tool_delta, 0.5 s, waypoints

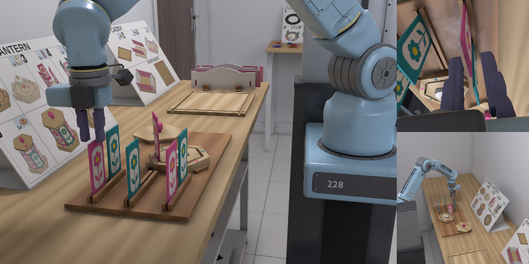R -183 224 665, 0 100 1, -97 0 24, 18. Camera 356, -1 32 95, 100 3 0

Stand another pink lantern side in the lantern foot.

R500507538500500500500
